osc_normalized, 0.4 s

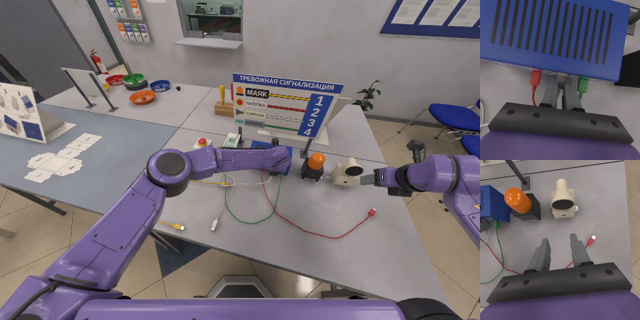R 419 -433 1017, 50 -7 -86, -15 -99 0, 40. L 581 -149 875, 47 -12 -88, -25 -97 0, 15. Base. Head 0 49. Camera 123 2 1457, 66 0 -75, 0 -100 0

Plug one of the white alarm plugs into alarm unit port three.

[0.000, 0.000, 0.000, 0.000, 0.000, 0.000, 0.16, -0.054, 0.010, 0.000, 0.000, 0.000, 0.000, 1.00, 0.000, 0.000, 0.000, 0.000, 0.000]
